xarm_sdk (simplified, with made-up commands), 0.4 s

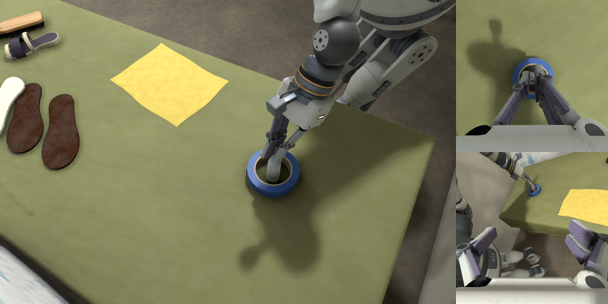R 332 -80 299, 8 82 -57, 84 -36 -41, 120. L 427 419 99, 39 15 -91, 39 -92 2, 8. Camera 563 736 618, -7 -55 -83, -97 23 -7
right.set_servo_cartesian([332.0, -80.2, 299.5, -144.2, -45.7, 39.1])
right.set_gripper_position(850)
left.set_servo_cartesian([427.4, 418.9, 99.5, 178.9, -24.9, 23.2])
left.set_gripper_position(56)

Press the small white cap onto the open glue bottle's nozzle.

right.set_servo_cartesian([332.2, -80.4, 299.3, -144.1, -45.7, 39.1])
left.set_servo_cartesian([427.6, 417.9, 95.3, 180.0, -23.4, 22.8])
left.set_gripper_position(0)
